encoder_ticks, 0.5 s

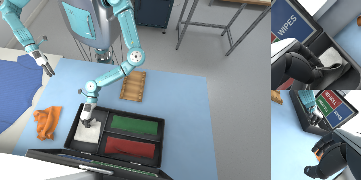R joints 60 38 -76 110 55 -43 9, 442 -21 978, 10 18 -98, 46 86 21, 39, tips 15 20 124, 21 74 126, 4 74 126. L joints 49 46 -76 86 -11 -56 98, 594 333 890, 41 15 -90, -85 -31 -44, 0, tips 15 -36 124, 22 -49 125, 4 -49 124. Torso joints 391. Base. Camera 647 639 1683, -42 -19 -89, -47 88 3
2734,2478,1178,3295,2679,1563,2155,39,15,20,124,21,74,126,4,74,126,2603,2568,1188,3021,1926,1414,3160,0,15,-36,124,22,-49,125,4,-49,124,391,0,0,2048

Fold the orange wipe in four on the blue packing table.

2734,2478,1178,3295,2679,1563,2155,39,15,20,124,21,74,126,4,74,125,2604,2568,1188,3021,1927,1414,3160,15,15,-32,125,21,-62,125,4,-61,125,391,0,0,2048
